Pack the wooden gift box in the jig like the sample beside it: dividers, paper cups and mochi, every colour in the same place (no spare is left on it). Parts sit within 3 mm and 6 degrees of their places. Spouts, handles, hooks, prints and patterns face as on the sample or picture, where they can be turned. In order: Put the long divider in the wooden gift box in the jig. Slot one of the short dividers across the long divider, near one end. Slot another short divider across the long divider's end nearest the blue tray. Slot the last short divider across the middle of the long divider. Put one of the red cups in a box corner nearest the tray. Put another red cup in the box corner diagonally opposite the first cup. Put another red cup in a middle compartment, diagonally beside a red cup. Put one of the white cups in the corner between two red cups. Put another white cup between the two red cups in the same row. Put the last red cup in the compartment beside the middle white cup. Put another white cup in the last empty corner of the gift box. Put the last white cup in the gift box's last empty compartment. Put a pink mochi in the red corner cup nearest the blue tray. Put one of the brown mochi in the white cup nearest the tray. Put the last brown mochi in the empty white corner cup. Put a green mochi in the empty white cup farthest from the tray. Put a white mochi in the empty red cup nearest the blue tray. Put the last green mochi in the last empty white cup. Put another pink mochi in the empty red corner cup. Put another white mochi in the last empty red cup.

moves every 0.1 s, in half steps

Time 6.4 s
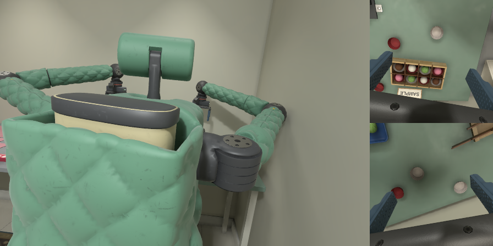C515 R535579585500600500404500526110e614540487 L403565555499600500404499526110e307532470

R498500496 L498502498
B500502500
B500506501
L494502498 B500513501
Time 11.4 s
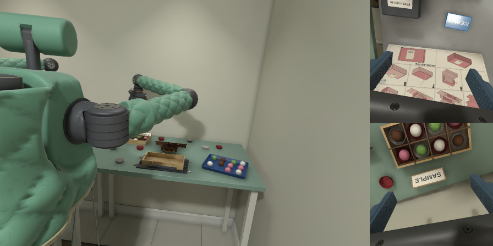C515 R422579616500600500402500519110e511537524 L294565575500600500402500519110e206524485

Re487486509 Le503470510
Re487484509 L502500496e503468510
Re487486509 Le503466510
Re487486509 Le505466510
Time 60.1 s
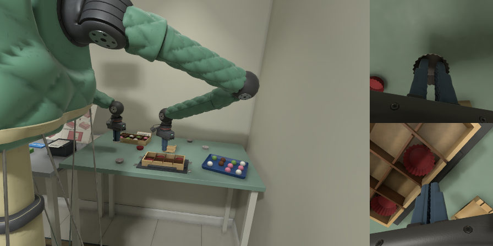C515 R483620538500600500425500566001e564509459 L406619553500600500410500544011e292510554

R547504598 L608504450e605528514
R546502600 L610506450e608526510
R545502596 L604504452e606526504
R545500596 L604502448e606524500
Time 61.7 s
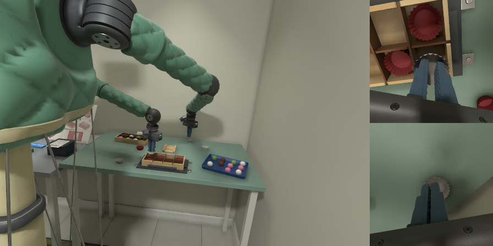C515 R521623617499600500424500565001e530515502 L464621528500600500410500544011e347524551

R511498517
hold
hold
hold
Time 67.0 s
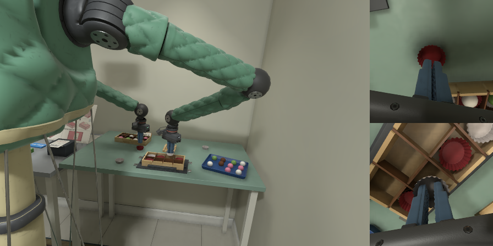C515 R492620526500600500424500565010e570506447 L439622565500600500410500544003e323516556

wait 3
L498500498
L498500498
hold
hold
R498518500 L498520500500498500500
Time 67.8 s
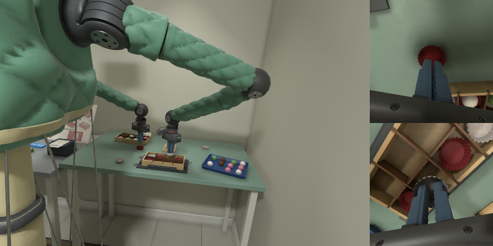C515 R492620526500600500424500565010e570506447 L439622565500600500410500543003e323516556

R498538500 L498540502
R498546500 L498550502
R498542498 L498544502500500498500
R498528498 L498530500
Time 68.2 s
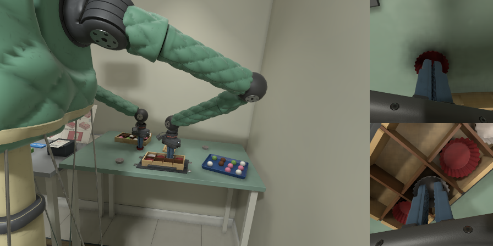C515 R492629526500600499424500565010e568510448 L439631566500600500410500543003e325522554

R498516498 L496518498
R498506498 L498506498
hold
R498500498500500500495 L498500498500500500510
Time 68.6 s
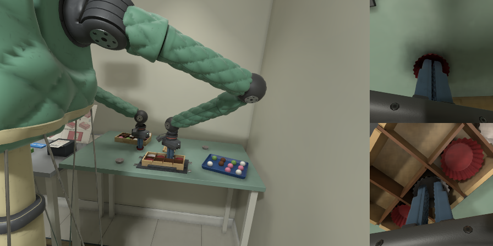C515 R492630526500600500424500565010e568511449 L439633565500600500410500543003e325523553

hold
hold
R496502500500500500506
hold
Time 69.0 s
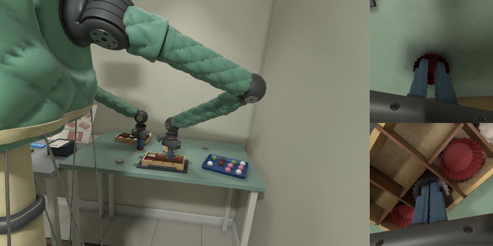C515 R492630526500600500424500565000e568511449 L439633565500600500410500543011e325523553

R498500498
hold
hold
hold
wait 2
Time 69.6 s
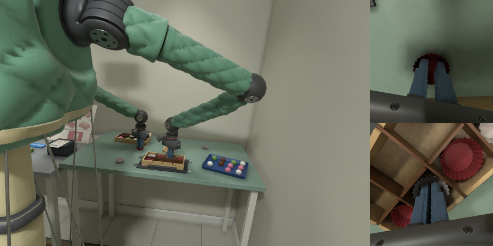C515 R492630526500600500424500565003e568511449 L439633565500600500410500543011e325523553

R496472498e504484506 L498478498e508484507
R502446502 L500454496e507470513
R524444528 L511432485
R550464552 L525434468
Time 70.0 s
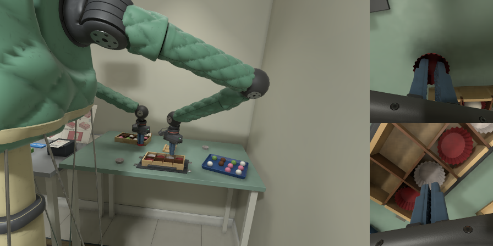C515 R496621530500600500424500565003e569506448 L441623563500600500410500543011e324518556

R566482575 L548454448
R574498582 L564486431e567508495
R578506584 L572502423e579516490
R579504588 L574504422e581518486
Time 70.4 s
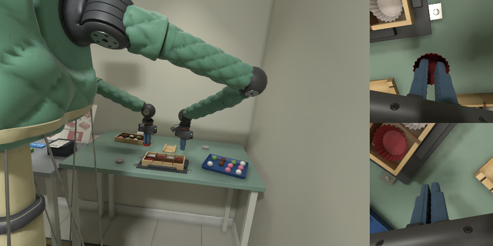C515 R512621547499600499424500565003e568504452 L455619550500600500410500543011e335518555

R576502584 L570504423e577520484
R574500584 L570502419e580522480
R576502582 L568502421e582520478
R576502586502500498500 L570502421
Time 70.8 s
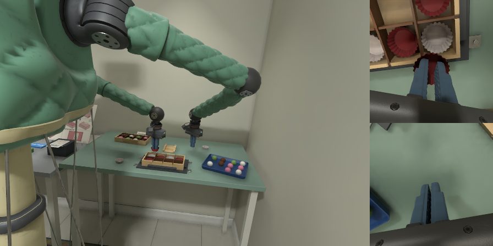C515 R528621566499600499424500565003e565505459 L470620534500600500410500543011e350522552

R576502584e467514560 L570504421
R576502584e461516567 L570504421
R578502584e454522573 L570502423
R570504578e450524572 L564502431
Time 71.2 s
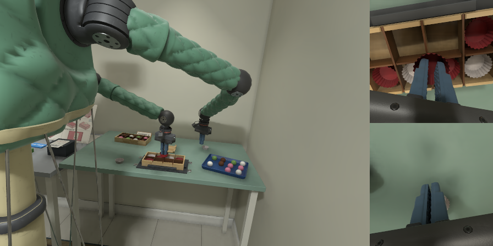C515 R545622584499600499424500565003e559507470 L485620518500600500410500543011e366526546

R553502560 L546502445
R533500537 L527502468
R515500517 L513500483
L503500492
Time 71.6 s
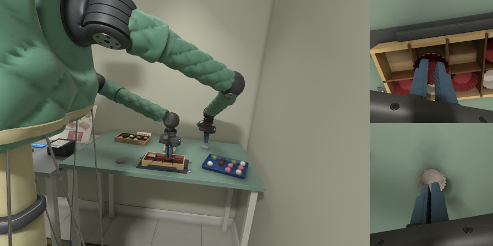C515 R551622591500600500424500565003e554509477 L491620512500600500410500543011e374528542

hold
hold
R500520500 L498518500
R502540502 L498536500
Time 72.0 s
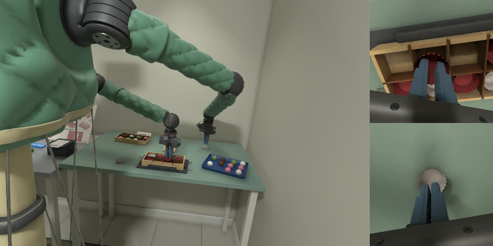C515 R551625591500600500424500565003e554510478 L491623512500600500410500543011e374528541

R500548500 L498544500502500500500e515518485
R498540500 L498538500
R498528498 L498526500
R496514498 L496516498
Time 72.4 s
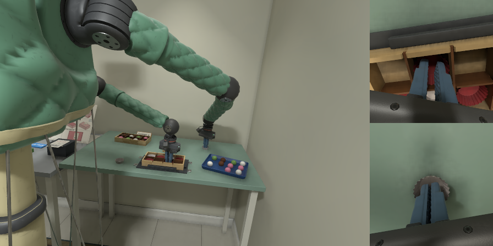C515 R552633591500600500424500565003e550515480 L491630512500600501410500543011e375532539

R498504498
hold
hold
R496498500500500500510 L498502500500500500494
